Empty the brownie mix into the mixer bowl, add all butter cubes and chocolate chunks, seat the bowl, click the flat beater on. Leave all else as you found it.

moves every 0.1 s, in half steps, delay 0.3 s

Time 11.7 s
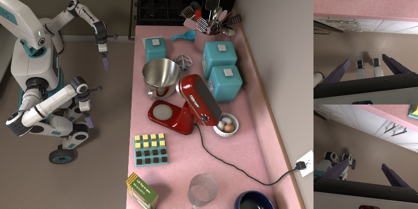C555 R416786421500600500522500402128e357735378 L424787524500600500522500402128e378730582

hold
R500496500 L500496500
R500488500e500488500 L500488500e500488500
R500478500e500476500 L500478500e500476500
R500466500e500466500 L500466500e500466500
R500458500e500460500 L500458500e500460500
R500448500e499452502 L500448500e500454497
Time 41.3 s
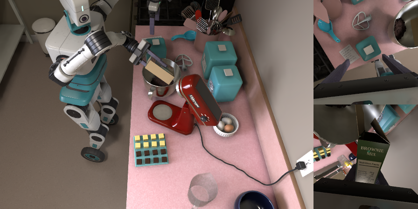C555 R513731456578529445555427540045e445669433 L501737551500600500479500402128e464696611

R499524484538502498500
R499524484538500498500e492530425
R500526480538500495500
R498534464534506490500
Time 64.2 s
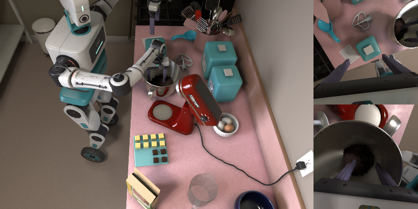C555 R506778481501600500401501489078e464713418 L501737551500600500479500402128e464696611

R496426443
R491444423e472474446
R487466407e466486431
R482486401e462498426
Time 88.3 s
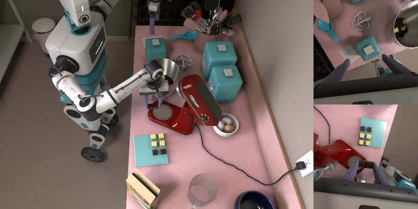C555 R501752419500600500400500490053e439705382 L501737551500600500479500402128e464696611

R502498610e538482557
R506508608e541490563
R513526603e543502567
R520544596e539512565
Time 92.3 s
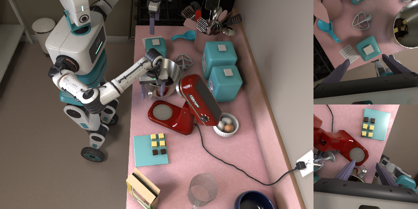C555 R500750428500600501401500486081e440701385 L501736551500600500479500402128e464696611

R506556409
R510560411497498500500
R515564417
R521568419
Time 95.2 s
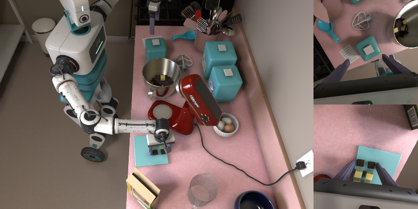C555 R511798376500600500402500482075e436725377 L501736551500600500479500402128e464696611

hold
R498474499
R495444504
R485420514501502498500
R476412527
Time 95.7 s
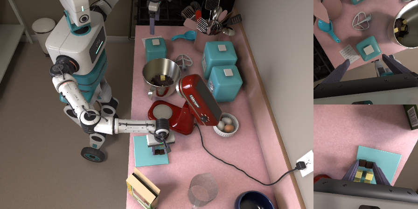C555 R510797375500600500402500482053e436725377 L501736551500600500479500402128e464696611

R473414545e484460491
R476422561500502503500
R479430574
R483436582
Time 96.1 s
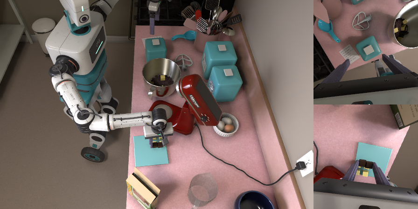C555 R507780380501600500401501483053e432719375 L501736551500600500479500402128e464696611

R484442587
R488446590500502500500
R491452592e521468522
R493456596502502501500
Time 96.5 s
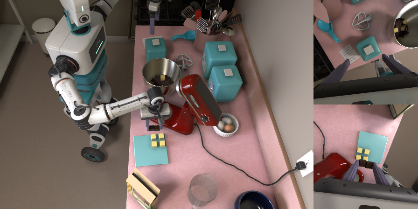C555 R503765396500600500401500484053e431712375 L501736551500600500479500402128e464696611

R496462598
R498466599
R501472599500502500500
R504478601
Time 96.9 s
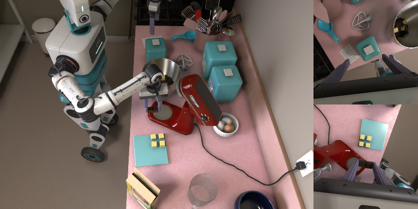C555 R501755416500600500401500485053e436706380 L501736551500600500479500402128e464696611

R507484603
R512490604503502500500e542478562
R517502603
R522514600
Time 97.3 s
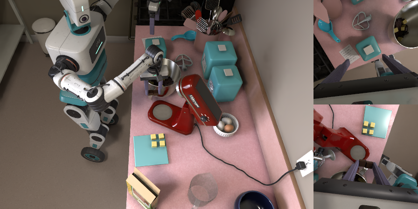C555 R501749438500600499401500486053e445702390 L501736551500600500479500402128e464696611

R531534591500502500500
R539550577
R545568557
R546582535
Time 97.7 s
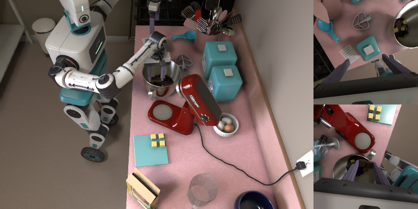C555 R505750460500600500401500487053e455699404 L501736551500600500479500402128e464696611

R537594517501502498500e516542519
R525598506e509542504
R513588499
R503570500
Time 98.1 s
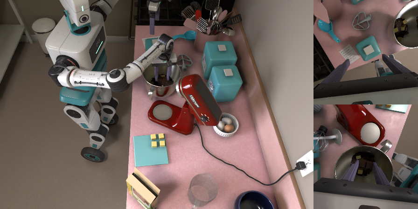C555 R514766472499600500401499489053e462706417 L501736551500600500479500402128e464696611

R500538500
R500512500
hold
hold
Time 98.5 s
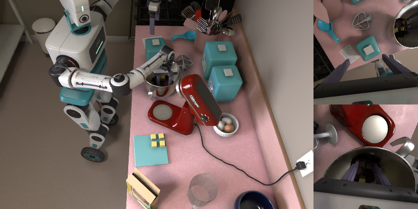C555 R516783472500600500401500489053e464714418 L501736551500600500479500402128e464696611

hold
R501500498500500500509
hold
R500500500
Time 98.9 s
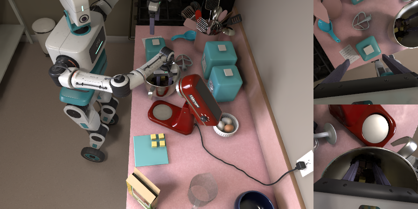C555 R517784472500600500401500489053e464715418 L501736551500600500479500402128e464696611

hold
hold
hold
R500494500
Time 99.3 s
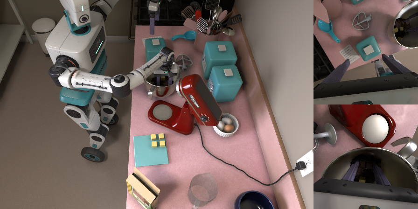C555 R517784472500600500401500489056e464715418 L501736551500600500479500402128e464696611

R500470500
R500440500500500500519
R498414496
R497398490e489446502
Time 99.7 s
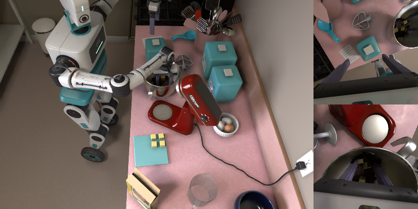C555 R517783472500600500401500489062e464715418 L501736551500600500479500402128e464696611

R492396477e483442493
R482402463
R473422441
R464442423
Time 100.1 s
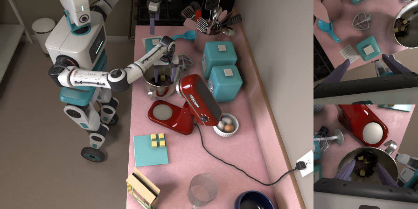C555 R516763470500600500401500489081e463707419 L501736551500600500479500402128e464695611

R460466408
R459486402
R463506400e448506418
R464520398500502503500
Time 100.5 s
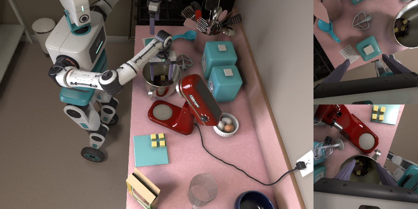C555 R510748457501600500401501489081e457699409 L501736551500600500479500402128e464696611

R468532401
R474542403
R483548404
R487552407
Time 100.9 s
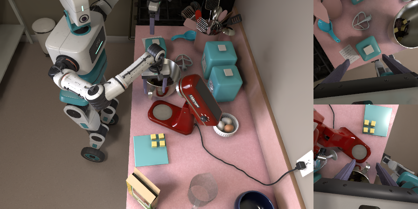C555 R502750435500600501401500490081e446700391 L501736551500600500479500402128e464696611

R494558409
R501564412
R512570418e474526479
R520572424498502499500
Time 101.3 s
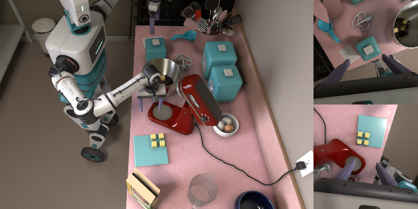C555 R498760414500600501401500490081e435708379 L501736551500600500479500402128e464696611

R531574429
R540576437
R542566451
R536552464
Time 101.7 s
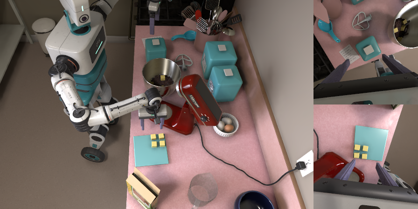C555 R501776396500600501400500491081e430714374 L501736551500600500479500402128e464695611

R521528481
R509508494
hold
hold
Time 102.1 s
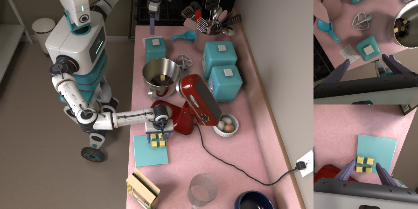C555 R509789386499600501400499491081e434720376 L501737551500600500479500402128e464695611

hold
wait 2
R500516500
R500534500
R498542499
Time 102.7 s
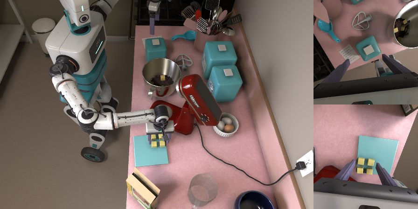C555 R509789386500600500400500491081e435721376 L501736551500600500479500402128e464695611

R500540500
R500524500
hold
hold
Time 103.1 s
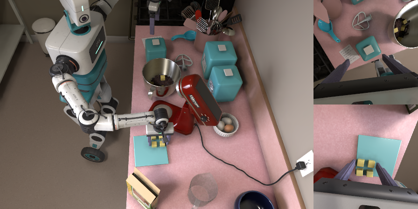C555 R509795386500600500400500491081e435723376 L501736551500600500479500402128e464695611

R500498500500500500468
hold
R500500500
hold
hold
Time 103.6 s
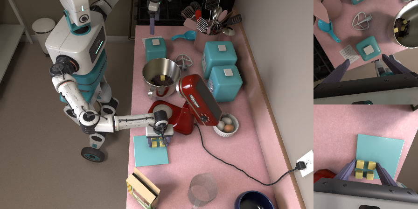C555 R509798386500600500400500491081e435725376 L501736551500600500479500402128e464695611

hold
hold
hold
R496472502e497480498 Le500502500
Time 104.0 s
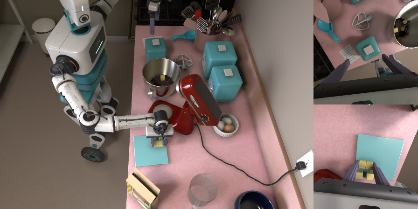C555 R509798386500600500400500491051e435725376 L501736551500600500479500402128e464695611

R490442507
R475424524
R461422541
R460424560
R468430576
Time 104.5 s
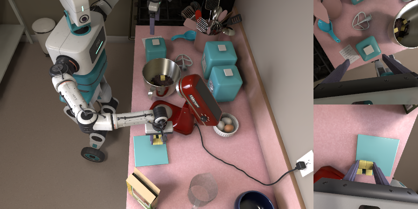C555 R508790387500600500400500491051e434721376 L501736551500600500479500402128e464696611

R477438587
R485442593e525470520
R491446595e530466527
R493450599e536466533
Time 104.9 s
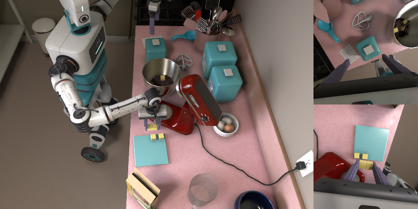C555 R500774401501600500400501491051e430716374 L501736551500600500479500402128e464696611

R497456601502498501500
R501460602
R506462602
R508466602500500500500
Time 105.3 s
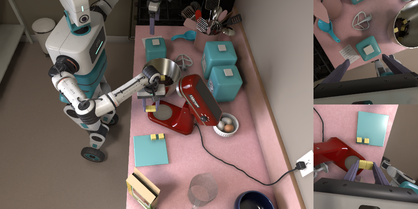C555 R498762422500600500400500491051e436709379 L501736551500600500479500402128e464696611

R512472604
R516478605e546476573
R523486605e545478579
R529496604e543488585
